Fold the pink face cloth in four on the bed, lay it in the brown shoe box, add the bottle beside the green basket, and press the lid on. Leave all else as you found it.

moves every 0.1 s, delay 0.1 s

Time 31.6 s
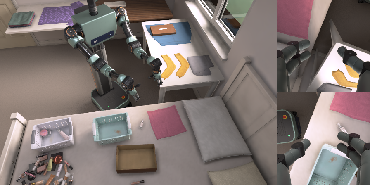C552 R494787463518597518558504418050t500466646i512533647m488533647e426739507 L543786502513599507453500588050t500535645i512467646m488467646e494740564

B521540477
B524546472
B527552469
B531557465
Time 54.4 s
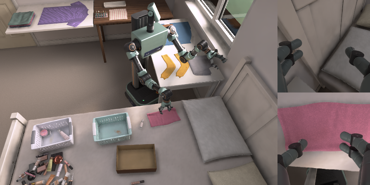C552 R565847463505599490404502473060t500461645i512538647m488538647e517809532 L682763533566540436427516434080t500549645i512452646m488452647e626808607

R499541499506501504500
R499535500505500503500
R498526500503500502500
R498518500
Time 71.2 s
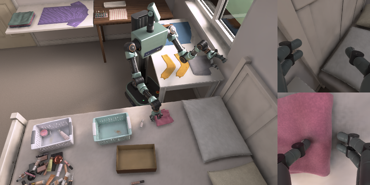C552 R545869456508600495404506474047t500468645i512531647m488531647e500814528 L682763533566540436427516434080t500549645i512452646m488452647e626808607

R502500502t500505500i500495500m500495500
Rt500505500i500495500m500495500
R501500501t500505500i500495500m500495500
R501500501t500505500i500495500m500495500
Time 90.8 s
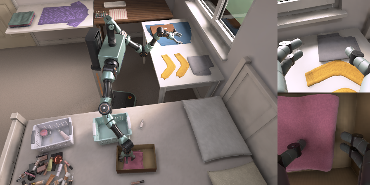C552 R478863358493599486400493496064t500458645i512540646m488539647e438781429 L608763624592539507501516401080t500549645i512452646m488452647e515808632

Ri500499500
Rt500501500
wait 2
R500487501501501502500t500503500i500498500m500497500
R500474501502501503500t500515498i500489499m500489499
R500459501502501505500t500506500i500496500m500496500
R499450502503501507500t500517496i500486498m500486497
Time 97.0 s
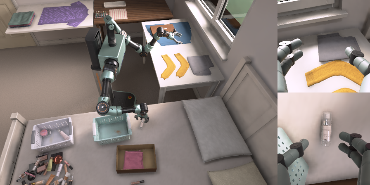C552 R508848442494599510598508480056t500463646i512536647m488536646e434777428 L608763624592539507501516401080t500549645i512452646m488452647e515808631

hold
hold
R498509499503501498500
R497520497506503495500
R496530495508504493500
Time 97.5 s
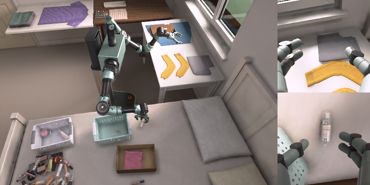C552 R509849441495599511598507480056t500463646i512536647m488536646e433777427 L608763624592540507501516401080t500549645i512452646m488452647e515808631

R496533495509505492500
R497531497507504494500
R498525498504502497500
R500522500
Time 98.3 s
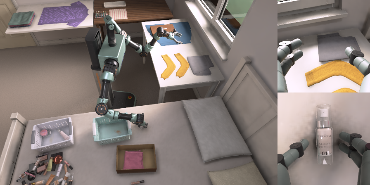C552 R508870439506597524597500474055t500463646i512536647m488535646e428789433 L608763624592540507501516401080t500549645i512452646m488452647e515808631

hold
Rt500504500i500496500m500497501
Rt500505500i500495500m500496501
Rt500505500i500495500m500496501
R498500501t500505500i500495500m500495500
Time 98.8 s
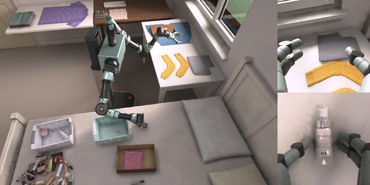C552 R508870439507597523597500474051t500466646i512533647m488534646e428789433 L608763624592539507501516401080t500549645i512452646m488452647e515808631

Rt500506500i500495500m500495500
Rt500506500i500495500
Rt500506500i500495500m500495500
Rt500506500i500495500
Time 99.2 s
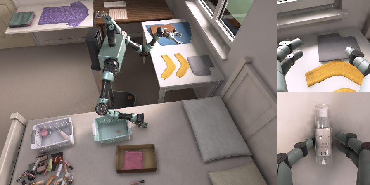C552 R508870439507597523597500474040t500472646i512527647m488532646e428789433 L608763624592540507501516401080t500549645i512452646m488452647e515808631

Rt500506500i500495500m500495500
Rt500506500i500495500m500500501
Rt500501500i500495500m500501500
Rt500506498i500496499m500496499
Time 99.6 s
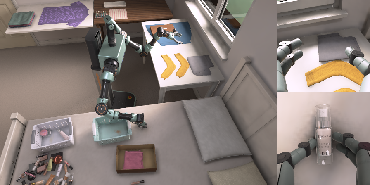C552 R508870439507597523597500474031t500478646i512523647m488531647e428789433 L608763624592539507501516401080t500549645i512452646m488452647e515808631

Rt500511496i500491497m500491498
Rt500516493i500488495m500487497
Rt500514494i500486495m500491498
Rt500511496m500495499
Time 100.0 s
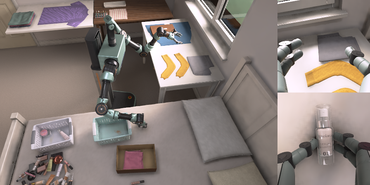C552 R508870439506597524597500474025t500481645i512523647m488524645e428789433 L608763624592540507501516401080t500549645i512452646m488452647e515808631

Rt500508498i500487497m500497500
hold
Rt500509497
R499498501t500512496i500486496m500495499
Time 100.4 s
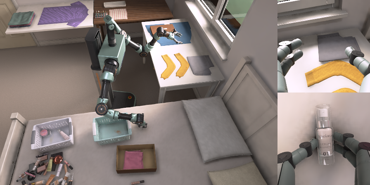C552 R508870439506597524597500474025t500481645i512523647m488524645e428789433 L608763624592540507501516401080t500549645i512452646m488452647e515808631

R499489501498500502500t500513495i500485495m500494499
R499476501495499504500t500512496i500486496m500495499
R500461501493499506500t500509497i500488497m500497500
R500451501491499508500t500510496i500487496m500496499
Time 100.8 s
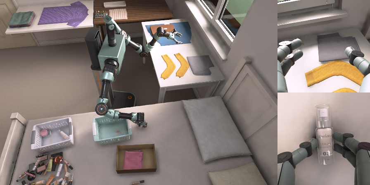C552 R508866439503598521597502474025t500481645i512523647m488524646e429786432 L608763624592539507501517401080t500549645i512452646m488452647e515808631

R500446501491502509500t500512496i500486496m500495499
R500448502491506508500t500513495i500485495m500493498
R500451501491511508500t500514495i500484495
R499455500492515507500
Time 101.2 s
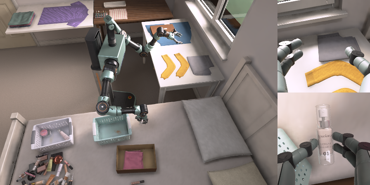C552 R508846439493599509595510470025t500481645i512523647m488524646e434774426 L608763624592539507501516401080t500549645i512452646m488452647e515808631

R500462497493517506500
R501469492494517504500
R503480485495518502500
R504489478495518500500
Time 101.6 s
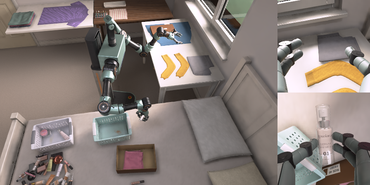C552 R509830438485599501585513449025t500482645i512523647m488524646e438775426 L608763624592540507501516401080t500549645i512452646m488452647e515808631

R505495474495518498500
R505497472495518497500
R505498472495519497500
R505498472495519497500
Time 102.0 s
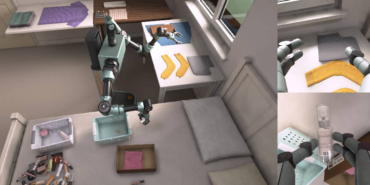C552 R511828427487599498569508428025t500482645i512523647m488524646e439773426 L608763624592540507501516401080t500549645i512452646m488452647e515808631

R505497472496519496500
R504497472496518496500
R503496472495518496500
R503497473496518496500
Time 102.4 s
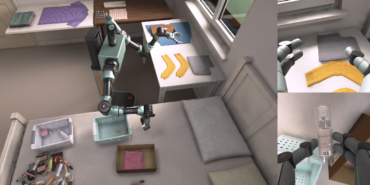C552 R514827415490599495548501412025t500482645i512523647m488524646e440773426 L608763624592540507501516401080t500549645i512452646m488452647e515808631

R503496473496518495500
R502496473496519495500
R501496473496518495500
R501496474496518495500
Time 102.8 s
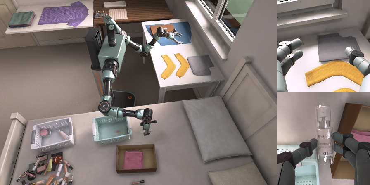C552 R515827404495600492523493403025t500482645i512523647m488524646e441772426 L608763624592540507501516401080t500549645i512452646m488452647e515808632

R501496474497518495500
R501496474497519494500
R501496475497518494500
R500495475496518494500
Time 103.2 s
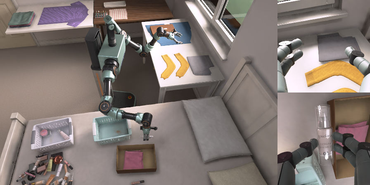C552 R516826392499599489496489401025t500482645i512523647m488524646e442773426 L608763624592540507501516401080t500549645i512452646m488452647e515808632

R500495475497518493500
R500495475498518493500
R500496477498518493500
R500497478498518493500
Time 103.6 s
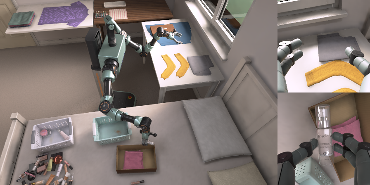C552 R517825381505599485470487406025t500482645i512523647m488524646e443772426 L608763624592539507501516401080t500549645i512452646m488452647e515808632

R500497477498518493500
R500496477498518492500
R500496479498517492500
R500496479498517492500t500513496m500493498
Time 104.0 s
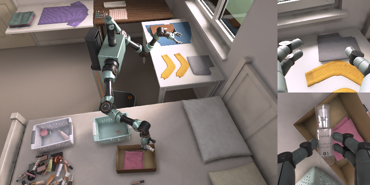C552 R518824372511598481446490417025t500482645i512523647m488524646e445774426 L608763624592540507501516401080t500549645i512452646m488452647e515808632

R500497481499516492500
R500498484499515492500
R500498488499512494500
R500497492500508496500
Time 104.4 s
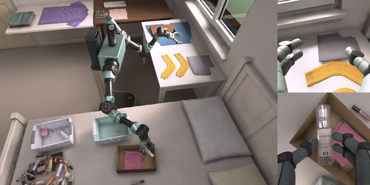C552 R518823363517596477428496431025t500481646i512523647m488524646e446774426 L608763624592540507501516401080t500549645i512452646m488452647e515808632

R500497497
R499498499499501499500
hold
hold
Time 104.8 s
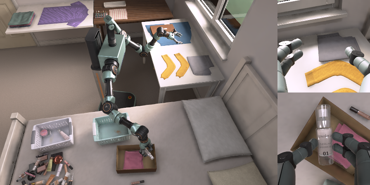C552 R519823361519595476423499437025t500481646i512523647m488524646e447775426 L608763624592540507501516401080t500549645i512452646m488452647e515808632

R499498502500500500500
hold
R499504502
R498515501
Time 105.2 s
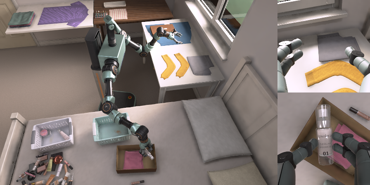C552 R519823360519595475423499437025t500481646i512523647m488524646e447774426 L608763624592539507501516401080t500549645i512452646m488452647e515808632

R498529501500499500500
R499542501499499500500
R499549502498498500500
R499550502498497499500
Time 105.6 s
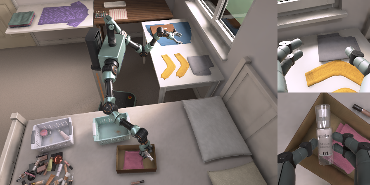C552 R519835360519595475423498436025t500481646i512523647m488524645e448779428 L608763624592540507501516401080t500549645i512452646m488452647e515808632

R499548502498496499500
R499544502497495499500
R499537502497495499500
R498529501497497499500
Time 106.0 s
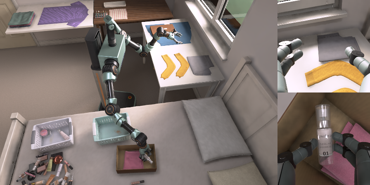C552 R519855361521594474427497432025t500481646i512523647m488524645e451789432 L608763624592540507501516401080t500549645i512452646m488452647e515808632

R499522501498498499500
R499517501
R500512501
hold
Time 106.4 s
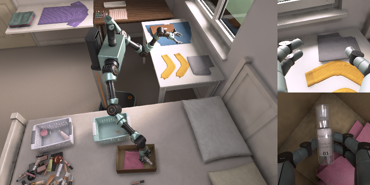C552 R518866361523593472429496430025t500481646i512523647m488524645e454793435 L608763624592539507501516401080t500549645i512452646m488452647e515808632

hold
Rt500516493m500492498
hold
hold
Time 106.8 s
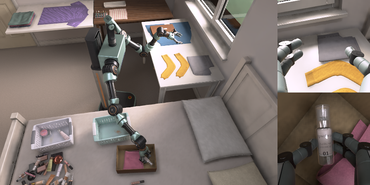C552 R519868361523593472429496430025t500481646i512523647m488523645e455794436 L608763624592539507501516401080t500549645i512452646m488452647e515808632

R499498501t500513494i500487496m500493498
Rt500504498i500494498m500498500
Rt500493500i500502499m500503501
R499498501t500490500i500505499m500505501
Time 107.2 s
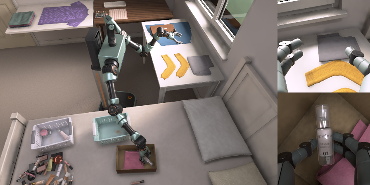C552 R519868361523593472429496430026t500480645i512523647m488524646e455794436 L608763624592540507501516401080t500549645i512452646m488452647e515808632

Rt500489500i500506500m500505501
Rt500494500m500503500
Rt500498500i500502500m500501500
hold
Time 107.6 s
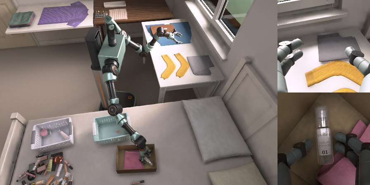C552 R519868361523593472429496430042t500470645i512528646m488529646e455794436 L608763624592540507501516401080t500549645i512452646m488452647e515808632

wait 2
R499487501501501500500t500491500i500509500m500509500
R499474501502503501500t500483500i500517500m500517500
R499459500502504501500t500483500i500518500m500518500
R499452501502504501500
R499445501502504501500
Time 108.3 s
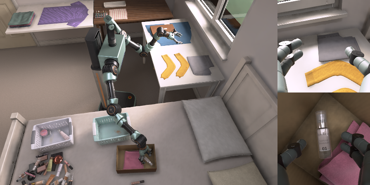C552 R519859361521594473427497432069t500456646i512542647m488542647e452790433 L608763624592539507501516401080t500549645i512452646m488452647e515808632

R500442502503504500500
R501442503502503500500 L499500501
R504444506502501500500 L498501501
R513455516504497499500 L496504500498499501500
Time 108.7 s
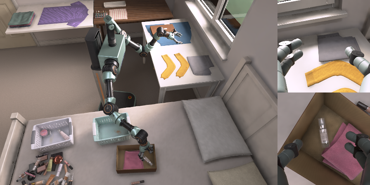C552 R519837361519595475423498436079t500452645i512548646m488548647e448780428 L608763624592539507501516401080t500549645i512452646m488452647e515808632

R524468527507492497500 L494507499496498502500
R531483535508489496500 L493510498496498503500
R536493540509487496500 L493511498496498503500
R536497542509487496500 L492511499495498503500
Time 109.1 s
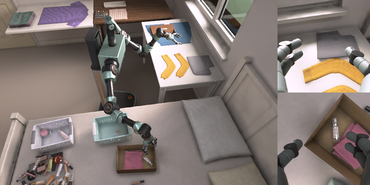C552 R528823370524596484429506429079t500451645i512548646m488548647e451778428 L606766623590542507502513401080t500549645i512452646m488452647e514809630

R537497542508487495500 L492511499495498502500
R536496542507487495500 L492511499495498503500
R536496543506487495500 L492512498496498503500
R535496543506488495500 L492511498496498503500
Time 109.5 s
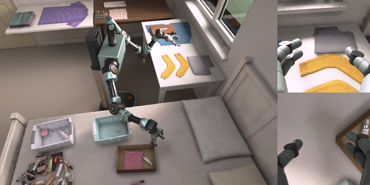C552 R543822388531595500444518419079t500451645i512548646m488548647e461784432 L603771622589546507505506400080t500549645i512452646m488452647e511812630

R534497544506488494500 L492511498496498503500
R533497544505488494500 L492511499495497503500
R532496544505488494500 L492511499495497503500
R534496546505487494500 L492511499496498503500
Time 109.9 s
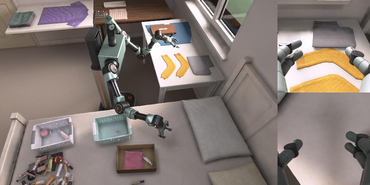C552 R558822405537592513460528413079t500451645i512548646m488548647e470788438 L600776621586550507508501400080t500549645i512452646m488452647e509814628

R532496545505487495500 L492512499496498503500
R531497546504488495500 L492512499496498503500
R530496547503488494500 L492511499496497503500
R529496548503488493500 L492511499496497503500
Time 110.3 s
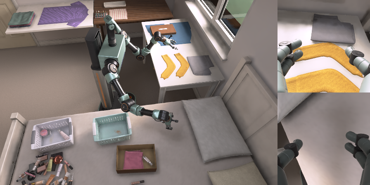C552 R572820424540588526479537409079t500451645i512548646m488548647e481791445 L597781620584554507511495401080t500549645i512452646m488452647e506816627

R528496547503488494500 L491512498496497503500
R527497548503489494500 L491511498496498503500
R527497550503488494500 L491511498495498503500
R525496550503488493500 L492512499496497503500
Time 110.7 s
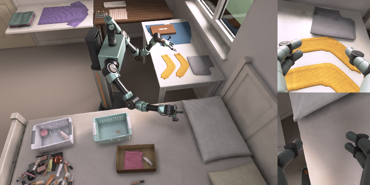C552 R584819444542583537498542409079t500451645i512548646m488548647e490794454 L594786619581558507516490402080t500549645i512452646m488452647e503818626

R524496551502488493500 L492512499496497503500
R522496550502489494500 L491512498496498504500
R522496553502489494500 L490512498496497504500
R520497551501489494500 L491511499496497503500
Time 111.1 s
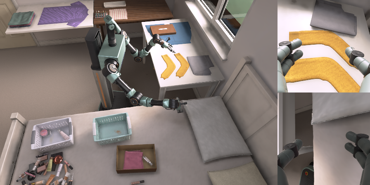C552 R594818465542578547517544412079t500451645i512548646m488548647e498795465 L590792618578562506520485403080t500549645i512452646m488452647e500820625

R519497554501489493500 L491512498496497503500
R517496553501489493500 L491512498496497504500
R516496554501489493500 L490512498496497504500
R514496553501489493500 L490512498496497504500
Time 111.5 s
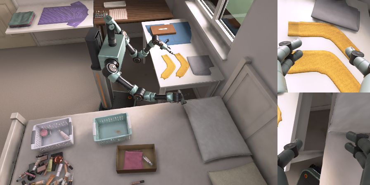C552 R602817486541573555535543417079t500451645i512548646m488548647e505795476 L587797617575566506525481405080t500549645i512452646m488452647e497822623

R512497555501489493500 L490512498496497504500
R510496554501489494500 L490511498497497503500
R509496556500489494500 L490512498497497504500
R507496556500489493500 L490513498496497504500
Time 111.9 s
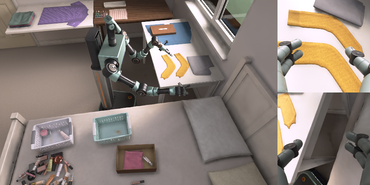C552 R608816508538569562551540424079t500451645i512548646m488548647e509793487 L583802616571570506530477407080t500549645i512452646m488452647e494824622

R505496556500489493500 L490512498496497504500
R503495555500490493500 L489512498497497504500
R502495554500490493500 L490511498497496504500
R500495552500490494500 L490511498497496503500
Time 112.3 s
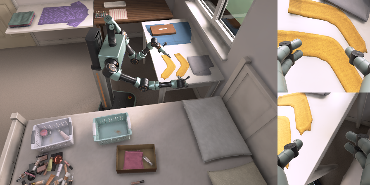C552 R611815532534566567566534433079t500451645i512548646m488548647e513791499 L579808615567574505535475410080t500549645i512452646m488452647e491826621

R500494547499491494500 L491510498497497503500
R499495536499494495500 L493507498498498503500
R498497526500495497500 L494504499498499502500
R499498512 L496502499
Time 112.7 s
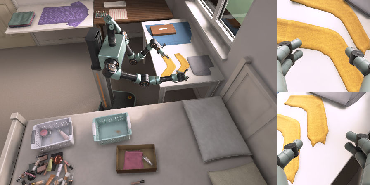C552 R611813551531564571576528442079t500451645i512548646m488548647e514787509 L576812615563578505541473413080t500549645i512452646m488452647e488827619

R499498504
hold
R498499499
hold
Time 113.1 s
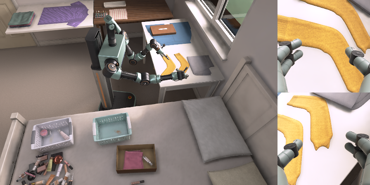C552 R611813554530563572578528443079t500451645i512548646m488548647e515786510 L575813615562578505541472413080t500549645i512452646m488452647e487827620

hold
R498499499500500499500
R498499498
hold
hold
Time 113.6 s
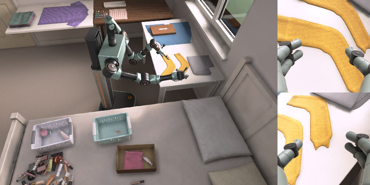C552 R611813554530563572578527443079t500451645i512548646m488548647e514787510 L575813615562578505541472413080t500549645i512452646m488452647e487827620

hold
B502500503
B506502510
B513503522
B520505534
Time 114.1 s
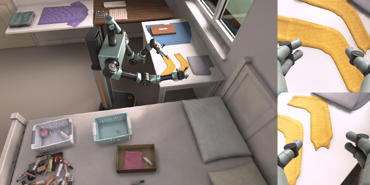C552 R612813556529563572578527444079t500451645i512548646m488548647e516787511 L575813616562578505542472413080t500549645i512452646m488452647e488827621

B527507545
B532510556
B537511565
B541513573
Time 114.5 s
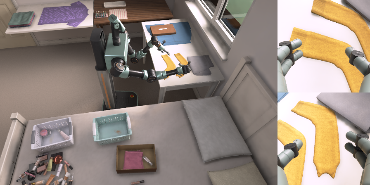C552 R622813579521563575585527454079t500451645i512548646m488548647e532787523 L579813634561578513552473419080t500549645i512452646m488452647e491827628

B545514578
B547515581
B547514582
B548515584
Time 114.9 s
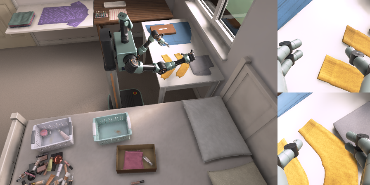C552 R633813623504563577592527473079t500451645i512548646m488548647e557787549 L579813668557578525568472432080t500549645i512452646m488452647e494827643

B546515581
B544514578
B540512571
B537511565
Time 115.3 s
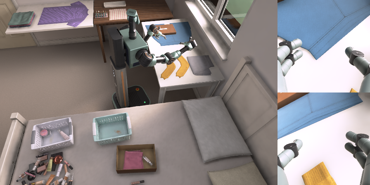C552 R634814672486563576596527495079t500451645i512548646m488548647e576787582 L570813703550578538582472450080t500549645i512452646m488452647e493827660

B532509555
B526507546
B519505534
B513504523
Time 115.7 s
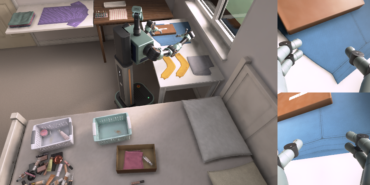C552 R627813706474563573596527511079t500451645i512548646m488548647e585787608 L560813726543578545589472464080t500549645i512452646m488452647e491827671

B507502512
B508498510
B518492522
B534487540
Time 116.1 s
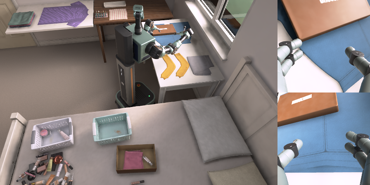C552 R624813716470563572595527516079t500451645i512548646m488548647e587787616 L555813733541578547591472468080t500549645i512452646m488452647e490827674

B546483553
B555482561
B557481565
B553483561
